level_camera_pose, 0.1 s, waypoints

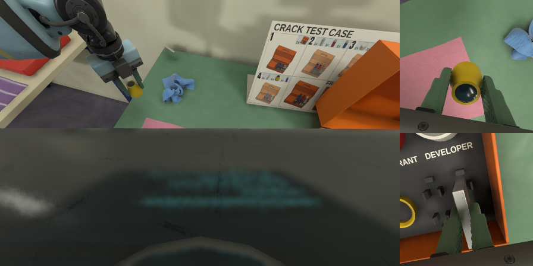R 801 450 -71, 1 100 2, 96 -1 -30, 11. L -214 333 306, -1 100 0, 76 1 65, 39. Base. Head 0 66. Camera 523, 0 91 41, 100 0 0
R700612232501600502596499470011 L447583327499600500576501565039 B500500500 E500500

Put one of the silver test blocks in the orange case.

R700616232501600501596499472008 L447583327499600500577501564033 E501499
